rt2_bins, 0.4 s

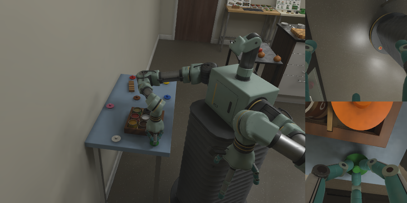R 396 -125 26, 0 0 -100, -64 77 0, 13, tips 0 -14 146, 13 7 146, -12 8 146. L 329 354 264, 0 0 -100, 0 -100 0, 142, tips 0 82 147, 71 -41 147, -71 -41 147. Base. Camera 791 695 908, -34 -75 -57, -92 39 4

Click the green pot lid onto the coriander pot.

0 128 125 158 128 128 128 255 128 131 127 125 127 126 131 126 127 128 128 128 128 128 128 0 128 128 128 128 128 128 128 128 128 128 128 128
